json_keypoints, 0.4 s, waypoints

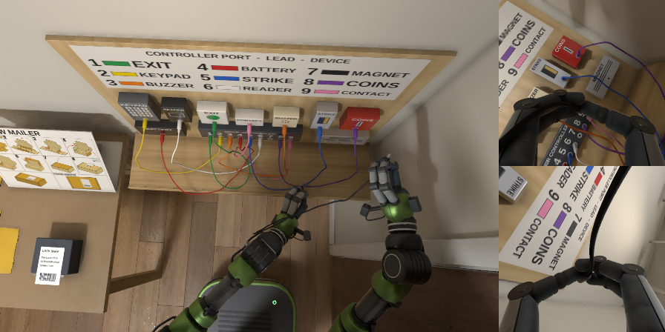R 594 -289 499, 80 45 40, -60 50 63, 0, tips 0 -8 129, 12 0 128, -12 11 130. L 568 -169 206, 90 -44 9, -10 -40 -91, 0, tips 0 7 127, 12 -5 128, -12 -12 132. Base. Camera 394 -37 1268, 22 3 -98, 5 -100 -2
{"right": {"points": [498.4, -343.1, 450.7, 600.0, -293.9, 492.6, 588.0, -283.9, 505.1], "thumb": [0.0, -8.0, 128.6], "index": [11.5, 0.1, 127.7], "middle": [-11.5, 11.3, 130.1]}, "left": {"points": [460.1, -116.2, 195.4, 566.5, -172.6, 197.1, 568.6, -164.5, 215.3], "thumb": [0.0, 6.8, 127.0], "index": [11.5, -4.9, 128.3], "middle": [-11.5, -12.0, 131.6]}, "base": [0.0, 0.0, 0.000]}

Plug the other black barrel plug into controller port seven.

{"right": {"points": [497.0, -347.5, 364.6, 603.0, -292.4, 379.5, 593.0, -280.1, 391.7], "thumb": [0.0, 1.8, 122.9], "index": [11.5, -4.0, 124.2], "middle": [-11.5, -6.1, 118.2]}, "left": {"points": [488.0, -43.5, 177.6, 584.3, -115.6, 182.5, 581.4, -115.3, 202.3], "thumb": [0.0, -4.5, 119.9], "index": [11.5, 1.2, 124.7], "middle": [-11.5, 2.7, 123.8]}, "base": [0.5, 0.2, 0.000]}
